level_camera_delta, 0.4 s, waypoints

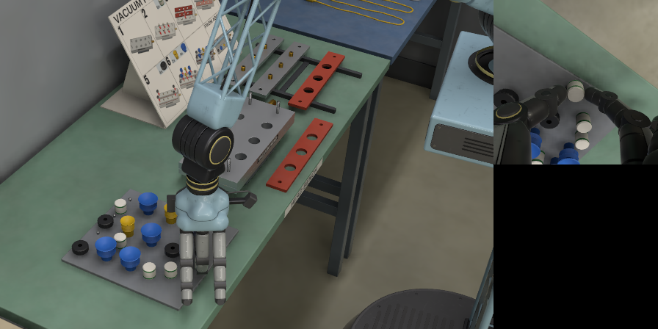R -33 1113 1113, 0 100 -3, 8 -3 -100, 22, tips 0 -24 176, 30 125 157, 0 21 178, -30 121 160. Base. Camera 1144, 3 62 78, 100 -5 0

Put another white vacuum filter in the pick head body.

R500500500500500500483t500511496i500490508m500483493r500493505 B500500500
